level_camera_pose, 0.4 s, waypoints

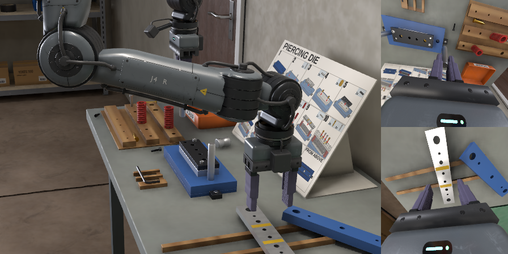R 155 510 963, 0 100 0, 97 -1 26, 61. L -13 406 1399, 0 100 0, -30 0 95, 15. Base. Camera 605, 0 35 94, 100 -1 0
R539627491500600500597499526061 L497601600500600500470500595015 B500500500

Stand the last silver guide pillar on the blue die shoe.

L499613593500600500470500595000
